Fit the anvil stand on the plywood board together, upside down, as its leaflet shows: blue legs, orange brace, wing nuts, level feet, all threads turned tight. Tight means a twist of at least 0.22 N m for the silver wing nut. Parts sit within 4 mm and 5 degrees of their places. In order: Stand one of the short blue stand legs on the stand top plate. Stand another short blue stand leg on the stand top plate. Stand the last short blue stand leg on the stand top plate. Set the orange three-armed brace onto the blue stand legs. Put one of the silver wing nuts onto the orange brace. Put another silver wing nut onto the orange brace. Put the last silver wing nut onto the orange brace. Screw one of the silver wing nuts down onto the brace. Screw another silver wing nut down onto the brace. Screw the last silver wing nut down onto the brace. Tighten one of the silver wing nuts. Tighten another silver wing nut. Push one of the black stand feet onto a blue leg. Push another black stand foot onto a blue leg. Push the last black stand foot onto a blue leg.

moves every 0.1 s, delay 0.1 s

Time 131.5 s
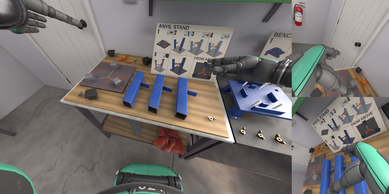C551 R557550323408528528537532587096t515488623i521606624m504606625r487607622l472604602e610583223 L438519331520550584595512470096t515512623i521394624m504394625r487393622l472396602e386490233 E504542

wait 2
Li501500500r500511501l500502501
Li502500500m501500500r500542494l502524507
Li502500500m502500500r502563467l506554496
Lr503551448l507561468
Ll505539455
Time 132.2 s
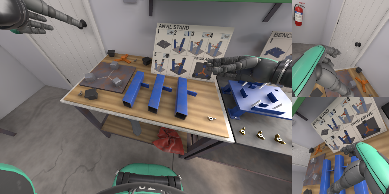C551 R557550323408528528537532587096t515488623i521606624m504606625r487607622l472604602e610583223 L438519331520550584595513470096t515512623i523395624m505394625r488450602l476438606e386490233 E504542

Ll501510465
Ll500499484
Lr500499495l500499494
B499498498
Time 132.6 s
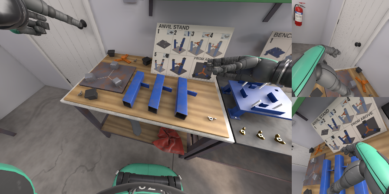C551 R557550323408528528537532587096t515488623i521606624m504606625r487607622l472604602e610583223 L438519331520550584595513470096t515512623i523394624m506394625r490461571l478461563e386490233 E504542

B495492494
B490483490
B485476485
B481470480
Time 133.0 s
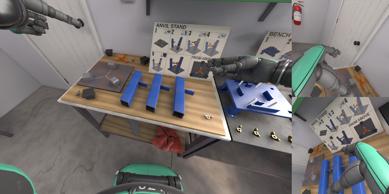C551 R557550323408529528537532587096t515488623i521606624m504606625r487607622l472604602e611583222 L438520331520550584595512470096t515512623i523394624m506394625r490460566l478461560e387490232 E504542

B478464476
B476461474
B475460473
B475460473
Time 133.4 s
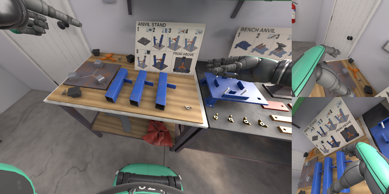C551 R557550323408528528537532587096t515488623i521606624m504606625r487607622l472604602e612583220 L438519331520550584595513470096t515512623i523394624m506394625r490460566l478461560e388490233 E504542

B477462474
B479465477
B482470480
B486477485
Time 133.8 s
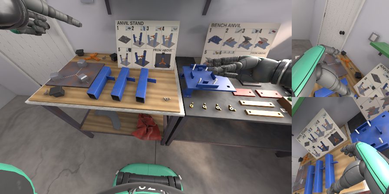C551 R557550323408528528537532587096t515488623i521606624m504606625r487607622l472604602e611583221 L438519331520550585595513470096t515512623i523394624m506394625r490460566l478461560e387490233 E504542

B491486490
B496493495
hold
hold
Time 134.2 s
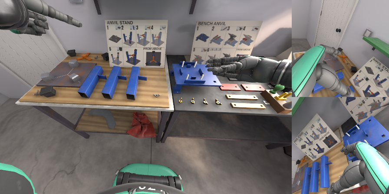C551 R557550323408528528537532587096t515488623i521606624m504606625r487607622l472604602e610583223 L438519331520550585595513471096t515512623i523394624m506394625r490460566l478461560e386490234 E504542

hold
hold
R506504500502500500500 L500501501500499497500t500498501i500502501m500502500
R512511502505501499500 L497504504499498492500t500495502i500506502r500500499l500500499
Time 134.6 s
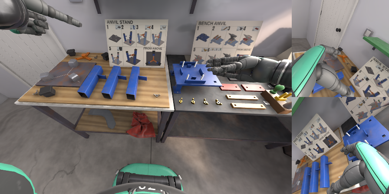C551 R557550323408528528537532587096t515488623i521606624m504606625r487607622l472604602e610583223 L438519331520550584595513470096t515512623i523394624m506394625r490460566l478461560e386490233 E504542

R521519502509502497500 L495507509497496486500t500482504i500512503m500509501r500500497l501500498
R531524498513502496500 L494509512497495481500t500497501i501505500m500504500r499500500l501500500
R538525489515503493500 L493510514496493477500t500498500m500504500r500500501
R541522479515503491500 L492512514496492474500t500497501i500498500m500503500r500500501l500499500
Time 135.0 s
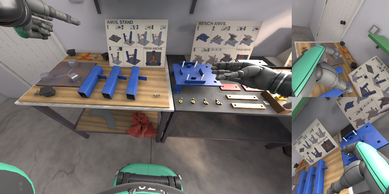C551 R568559323410527535540516590096t515488623i521606624m504606625r487607622l472604602e600590210 L436523335526547584597489477085t515502626i524404626m506400626r490460565l479461559e384494236 E504542

R540513470512502488500 L492513514496492473500t500480502i499507502m500510500r500500497l500500498
R538503463509500486500e481504473 L492514514496492473500t500501499i500504500m500504500r500500501l500500501
R535492459505497485500 L492515513495491474500t500506498i500500499m501503500r500500501l500500501
R533485458501494485500 L492517511495491474500t500509497i500497498l500500501
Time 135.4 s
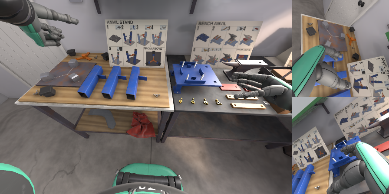C551 R586563309417537542543493590096t515488623i521606624m504606625r487607622l472604602e592592197 L433529342533540586586450490073t515495626i523408627m506407626r490460565l479461559e381501240 E504542

R529480462498492486500 L492517510495491474500t500501499i500501499
R524478468496492487500 L492517510495491474500t500498500
R517481477496494490500 L492517510495490474500t500494501m500504500r500500499
R510486486497496494500 L492517509495490474500t500499500m500501500r500499500
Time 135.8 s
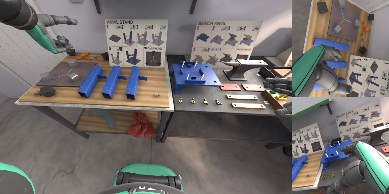C551 R597557295422552535534488593096t515488623i521606624m504606625r487607622l472604602e597588195 L430535346535533588564424504078t515500625i523407625m507407626r490460566l479461560e378507241 E504542

R505492494498498497500 L492517508495490475500t500495500i500503500m500502499r500500499
L492517507495490475500t500502499i500501500m500498499r500500501
L493517507495489474500
L493516507495489474500i500499500m500498500
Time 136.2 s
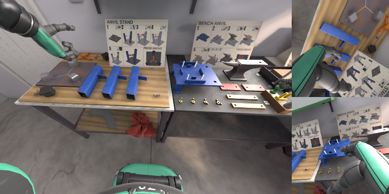C551 R600553291425558531530489595096t515488623i521606624m504606625r487607622l472604602e601585196 L427542349532526591529406517072t515496625i523409625m507409625r490460566l479461560e375515241 E504542

L493516506495489475500t500501500
L494516505495489475500i500499500
L494515505496489475500
L494514505496489475500
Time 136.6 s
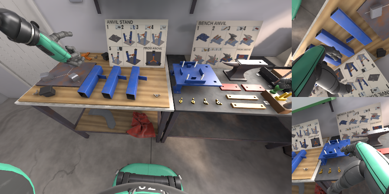C551 R600553291424558531530489595096t515488623i521606624m504606625r487607622l472604602e601585196 L424550352525521595483405526076t515499624i524408625m507407625r490460566l479461560e373527240 E504542

L493514505496489475500
L494513505496489475500
L494512505496489474500
L494512505497489474500e500521494
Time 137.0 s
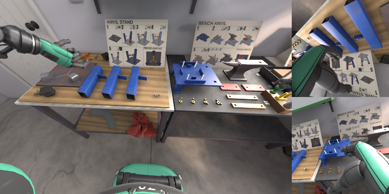C551 R600553291424558531530489595096t515488623i521606624m504606625r487607622l472604602e601585196 L421555355517519597449418525076t515499624i524408625m507407625r490460567l479461560e372534238 E504542

R500500499 L494512505497488475500e501521494
L493511505497488475500e502523494
L494509505498489474500e503524494
L493509505498489474500e503522492
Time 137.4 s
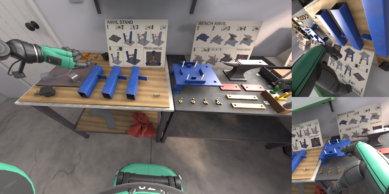C551 R600554291424558531530489595096t515488623i521606624m504606625r487607622l472604602e601585196 L418560357507519598418445516076t515499624i524408625m507407625r490460567l479461560e373544235 E504542

L493509506498489475500e504523494
L493508506498488475500e506525495
L493508506498488475500e507525495
L493507506499488474500e508524495
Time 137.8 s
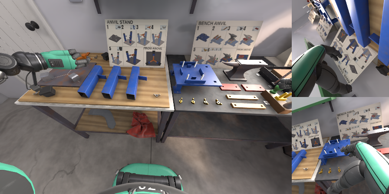C551 R600554291424558531530489595096t515488623i521606624m504606625r487607622l472604602e601585196 L414564360496522597401486499076t515499624i524408625m507407625r490460567l479461560e375556232 E504542

R500500500 L492508506500488474500
L492507507500488475500
L492507507500489475500
L492506507500488475500
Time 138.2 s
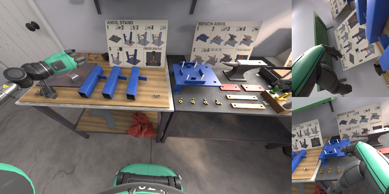C551 R600554292424558531530489595096t515488623i521606624m504606625r487607622l472604602e601585196 L411568363489525596403520483076t515499624i524408625m507407625r490460567l479461560e378564231 E504542

L492507507500488475500
L492506507501488475500
L493506507501487475500
L493507508501487475500
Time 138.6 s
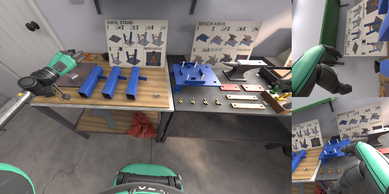C551 R600554291424558531530489595096t515488623i521606624m504606625r487607622l472604602e601585196 L407571366482531593426558466076t515499624i524408625m507407625r490460567l479461560e385576231 E504542

L493506508501487475500
L494507508501487475500
L495507508501486476500
L495507508501486476500e520520509
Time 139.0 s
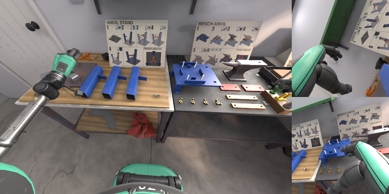C551 R600554291424558531530489595096t515488623i521606624m504606625r487607622l472604602e601585196 L404573369477537590455578457076t515499624i524408625m507407625r490460567l479461560e391583233 E504542

L496506508501486476500e522519511
L497506509501486476500e524519514
L498505509501485476500e527517516
L500505509500484476500
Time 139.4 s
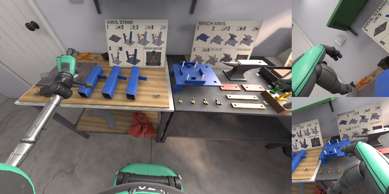C551 R600553291424558531530489595096t515488623i521606624m504606625r487607622l472604602e601585196 L402576373474544586496588453076t515499624i524408625m507407625r490460567l479461560e400591237 E504542

L501504509499484477500
L501505508498484478500
L502503507497483478500
L503502506496483478500
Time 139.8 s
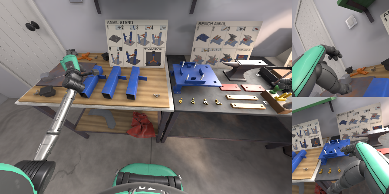C551 R600554291424558531530489595096t515488623i521606624m504606625r487607622l472604602e601585196 L401579376472555579538582457076t515499624i524408625m507407625r490460567l479461560e413597246 E504542

L503502505495482479500
L503502503493482480500
L505503501491483480500e520490531
L505503498489483481500e509485531
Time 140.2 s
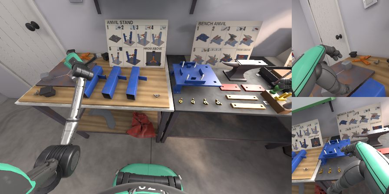C551 R600554291424558531530489595096t515488623i521606624m504606625r487607622l472604602e601585196 L402580378473569567572561467076t515499624i524408625m507407625r490460567l479461560e428598259 E504542

L505504495486483482500e504481531
L506505492485484482500e506480530
L508506488483485483500e504479527
L510509486481487484500e506480525
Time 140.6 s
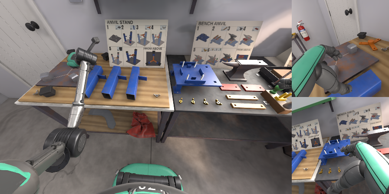C551 R600554291424558531530489595096t515488623i521606624m504606625r487607622l472604602e601585196 L405584375482588544594529481076t515499624i524408625m507407625r490460567l479461560e432589274 E504542

L509509485481489485500e509482522
L510509486483491486500
L508506490488493490500
L505504493492496494500
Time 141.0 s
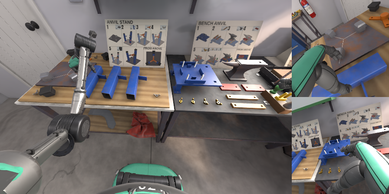C551 R600553291424558531530489595096t515488623i521606624m504606625r487607622l472604602e601585196 L410588368498598519600504492076t515499624i524408625m507407625r490460567l479461560e436582282 E504542

L501501496495498497500
L500500499
L500500500
hold
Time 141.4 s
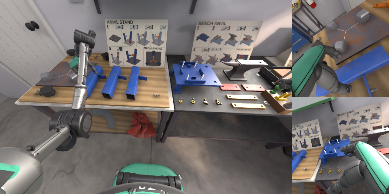C551 R600553291424558531530489595096t515488623i521606624m504606625r487607622l472604602e601585196 L411589366501599514600500495076t515499624i524408625m507407625r490460567l479461560e436581283 E504542

L500500500
L500505500t500495500i500502500m500503500r500500499
L500512500t500498500
L500521500t500495500i500503500
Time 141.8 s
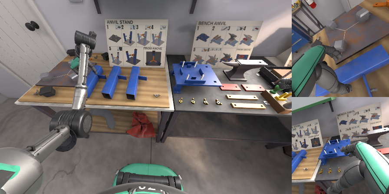C551 R600553291424558531530489595096t515488623i521606624m504606625r487607622l472604602e601585196 L411591367501599514600500495072t515496624i523409625m507409625r490460566l479461560e436582282 E504542

L500527501500499500500t500489500i500506500m500506500r500500497l500500497
L500528502t500498500i500501500m500501500r500500501l501500500
L500525502t500494500i500503500m500504500r500500499l500500499
L500518501t500504500i500499500m500499500r500500502l500500502
